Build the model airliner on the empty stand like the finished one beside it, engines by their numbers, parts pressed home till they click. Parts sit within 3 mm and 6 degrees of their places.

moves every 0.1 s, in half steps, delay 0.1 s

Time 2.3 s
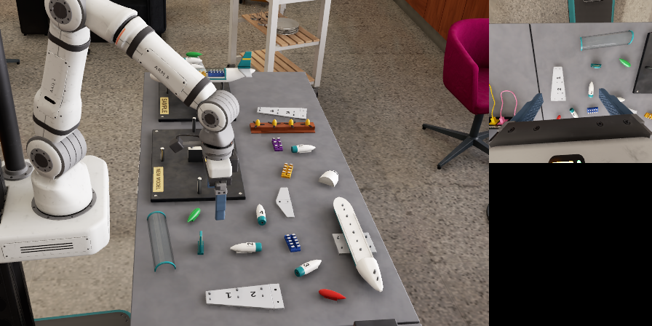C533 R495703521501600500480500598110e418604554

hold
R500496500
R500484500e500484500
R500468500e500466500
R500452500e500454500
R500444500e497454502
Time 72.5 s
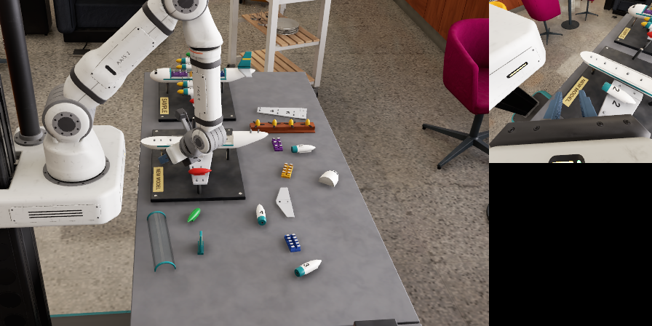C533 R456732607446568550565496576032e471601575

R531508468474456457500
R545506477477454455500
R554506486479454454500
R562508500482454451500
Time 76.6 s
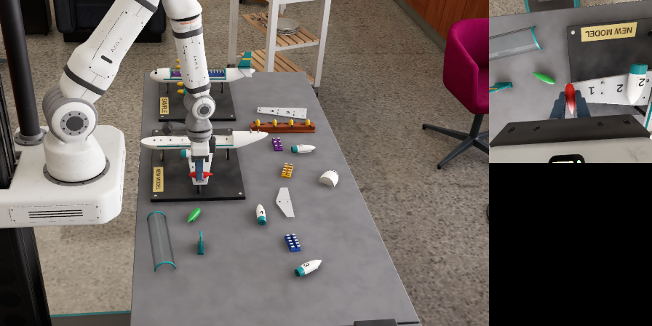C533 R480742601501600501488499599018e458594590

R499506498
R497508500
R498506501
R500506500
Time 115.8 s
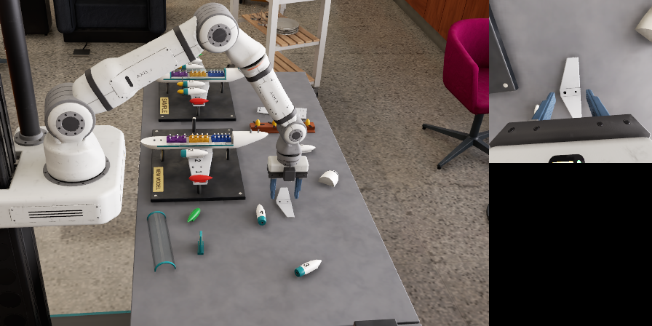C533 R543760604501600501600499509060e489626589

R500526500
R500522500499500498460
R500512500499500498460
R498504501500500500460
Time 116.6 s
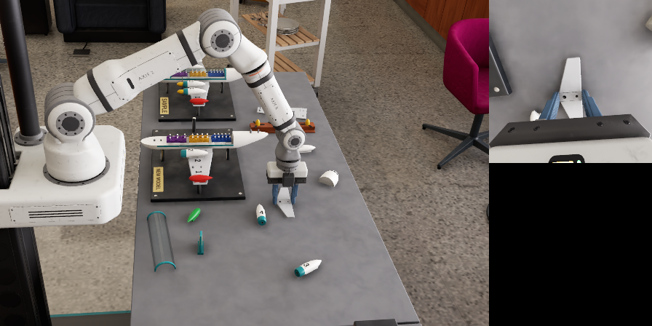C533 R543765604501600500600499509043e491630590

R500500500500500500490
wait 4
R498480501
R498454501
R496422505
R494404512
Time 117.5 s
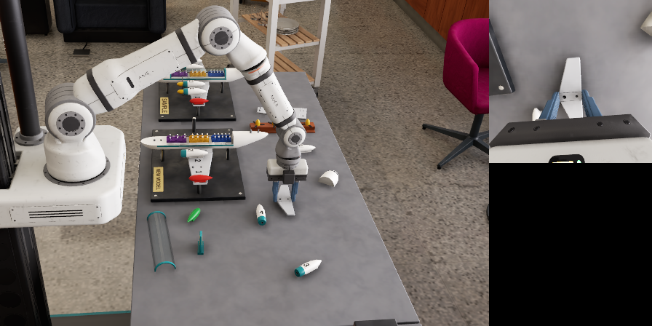C533 R543761604501600500600499509043e489627589

R487390527500498500500
R480386544
R469396567498498501500
R463416588
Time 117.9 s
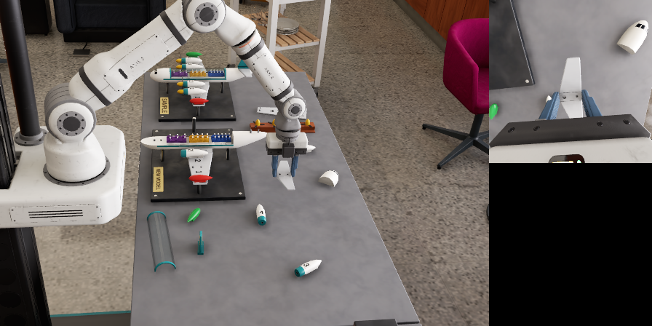C533 R541740609502600500600498510043e479613590

R455448606
R451472617
R448492619
R450500619
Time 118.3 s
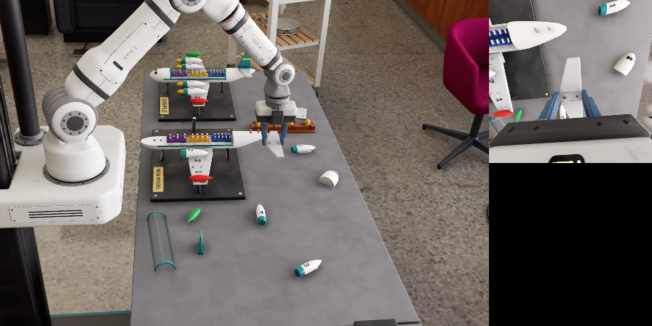C533 R532727630501600499599499510043e469606599

R453508610503498500500
R460514592
R471520563
R484522536
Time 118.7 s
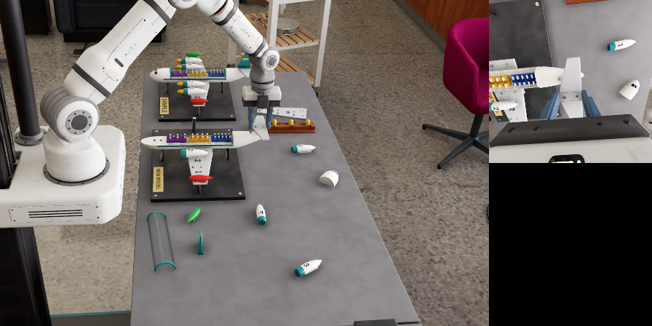C533 R522728652501600500599499511043e465609610

R493516515500498500500
hold
hold
hold
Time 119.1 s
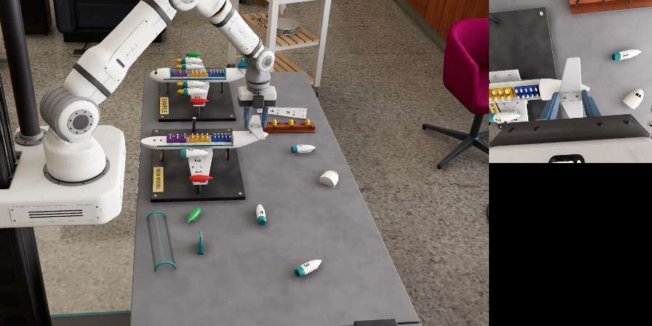C533 R520732657501600500599499512043e465611614

hold
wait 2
R500502500
R500506500
R500508500
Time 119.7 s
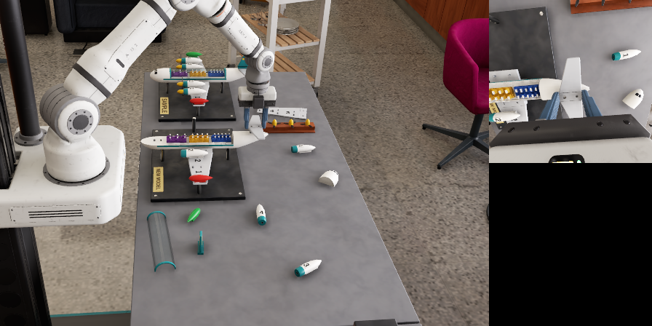C533 R520732657501600500599499512043e465611614

R500506500
R498506501
R498506501
R500506500
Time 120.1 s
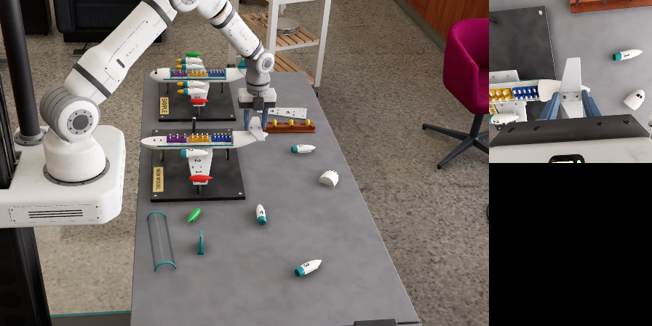C533 R520733657501600500599499512043e465612614

R500506500
R500508500
R500510500
R500510500
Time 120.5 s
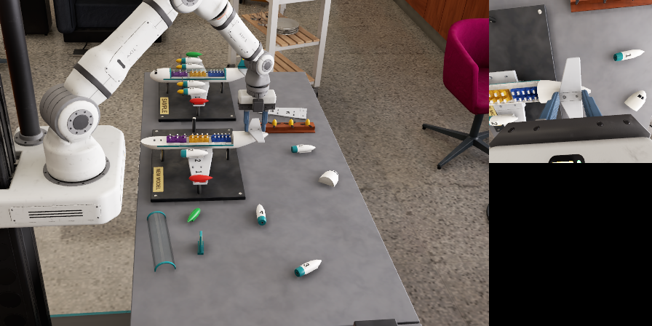C533 R520735657501600500599499512043e466613615

R500510500
R500506500
hold
hold
hold
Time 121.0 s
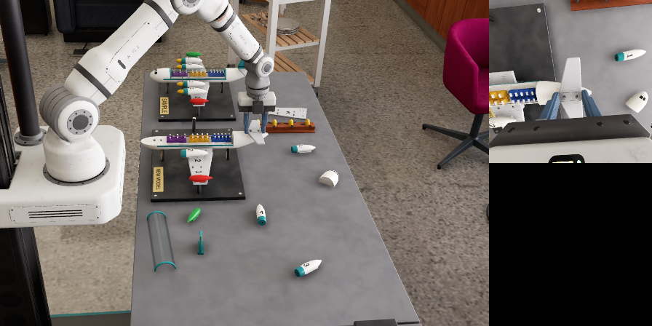C533 R520736657501600500599499512043e467614615

R500500500500500500511
hold
hold
hold
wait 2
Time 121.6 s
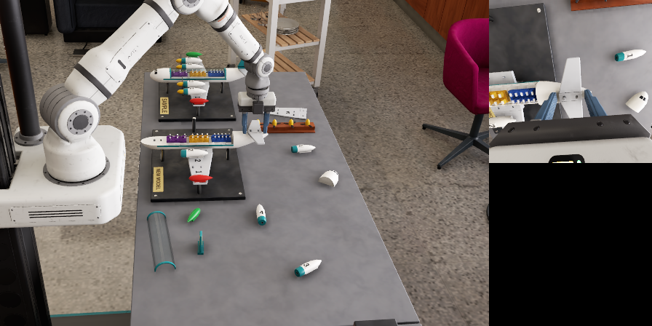C533 R520736657501600500599499512054e467614615

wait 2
R496480488
R490464473500500500468
R480458438500496500500
R467466406500494500500
R461476380500492500500
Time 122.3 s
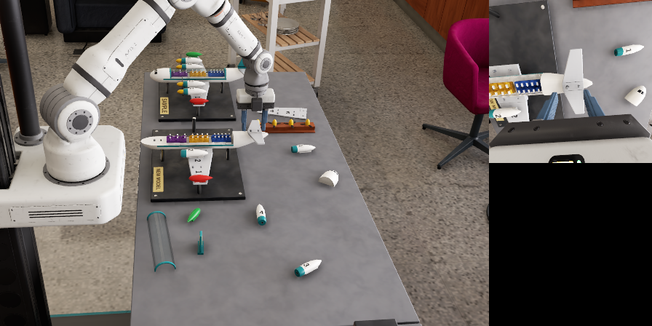C533 R518731651501600500599499513045e464608611

R456482369500492500500
R454490363498490501500
R454494363498492501500
R454496361498494501500
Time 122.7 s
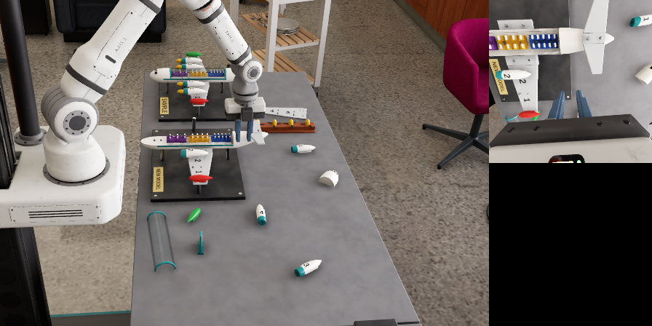C533 R510727626501600501598499519022e458596596

R454498361500494500500
R455502362
R454506363498500501500
R454510363498504501500
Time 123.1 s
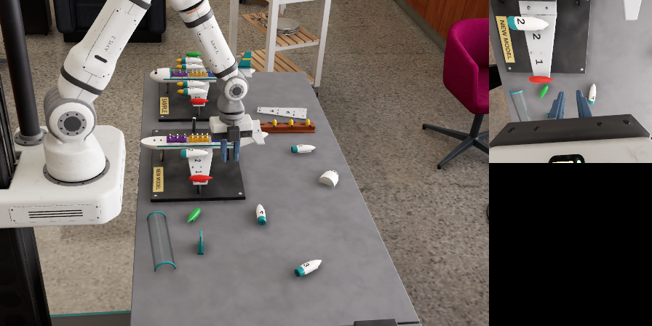C533 R501727597502600501597498523022e454589582

R455516362498508501500
R456528364498512501500
R458540370497514500500
R464556388497516500500
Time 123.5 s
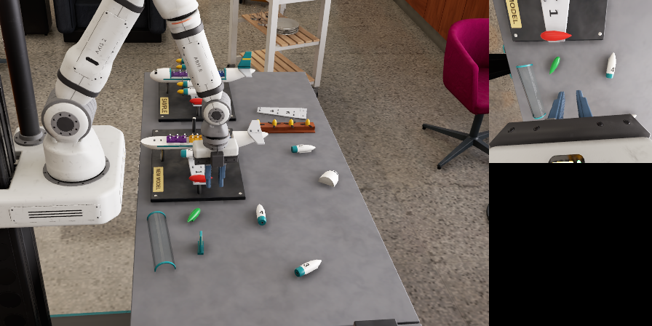C533 R491730569501600501598499518022e453587568

R471568412498514501500
R485568444498510501500
R495558472
R499532491
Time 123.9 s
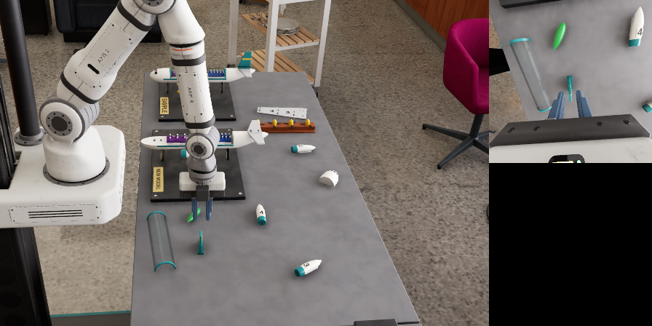C533 R486743551501600500600499508022e462594555

R499512498
hold
hold
R500500500500502500500
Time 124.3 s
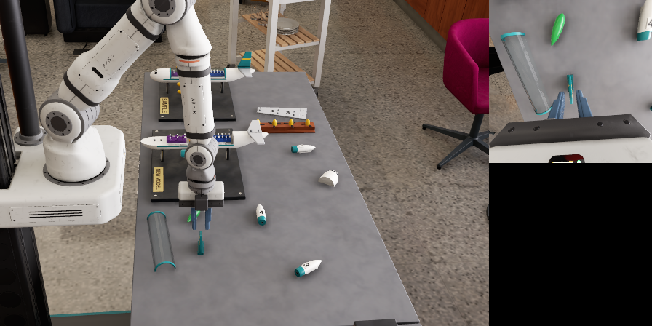C533 R485747550501600500600499508022e467597554

hold
hold
R500518500
R500538500500502500500
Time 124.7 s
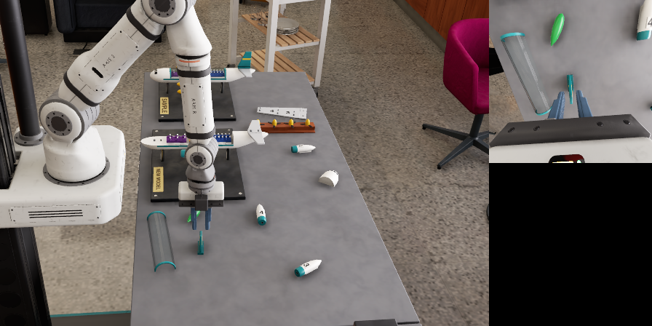C533 R485747550501600500600499507022e467597554

R501558502
R501564502
R500556500
R500540500500500500478
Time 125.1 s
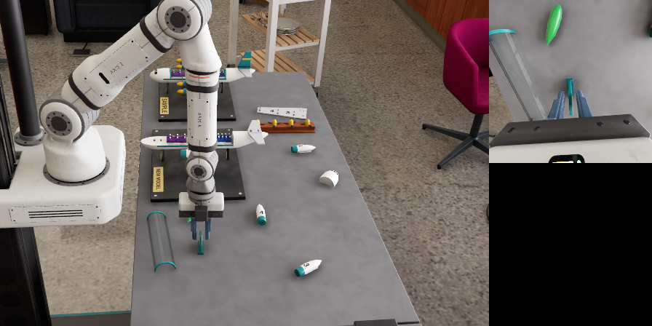C533 R485757550501600500600499506022e476606552

R500520500
hold
hold
hold
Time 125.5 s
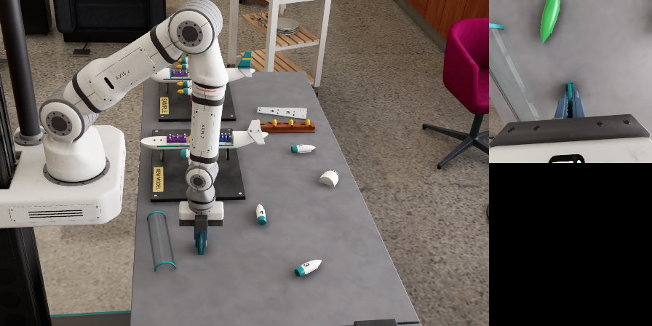C533 R485763550501600500600499506006e480611551

hold
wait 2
R498476501
R501450504500498500500
R503420515500494500500
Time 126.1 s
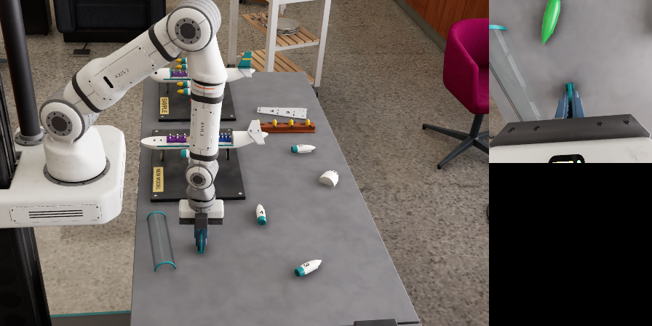C533 R486760550501600500600499506005e479610551

R507402527500486500500
R517392552500472500500
R525396576500460500500
R532414600500448500500
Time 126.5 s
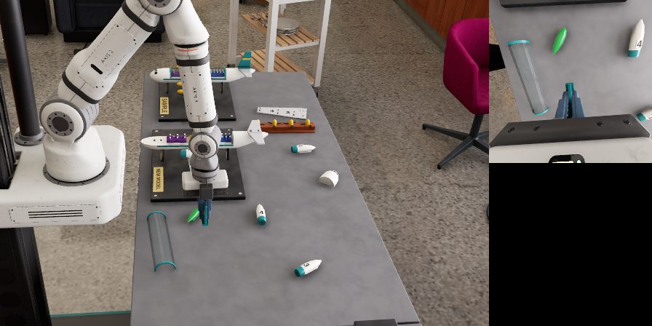C533 R488740558501600500598499520005e463594559

R538434615501440502500
R543454625501434502500
R544468631501434502500
R544480633502434499500
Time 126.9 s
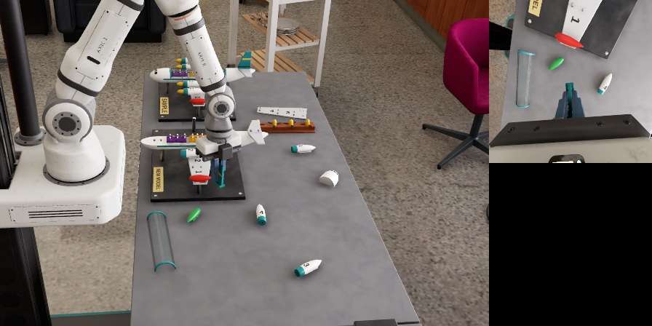C533 R495727581501600499581500559005e452586572

R545488635503436500500
R545496635503438500500
R547502634501440502500
R545506635500442500500
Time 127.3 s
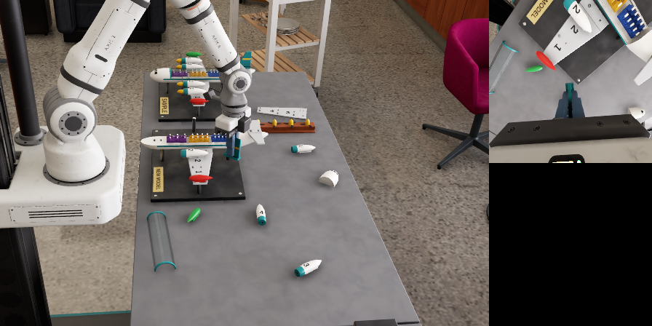C533 R504724609501600500548500588005e453589585

R545506635502444499500
R545506635502448499500
R546508632503452500500
R543512622501460502500
